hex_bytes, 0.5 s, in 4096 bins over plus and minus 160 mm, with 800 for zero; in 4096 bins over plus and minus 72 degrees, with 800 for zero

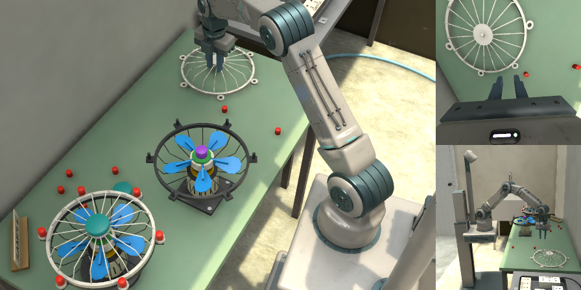R -13 1072 1191, 0 100 0, 83 0 -56, 24. Base. Camera 1199, 0 77 64, 100 0 0

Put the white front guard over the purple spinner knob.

C6C58A9D48017FA838C7C800800800
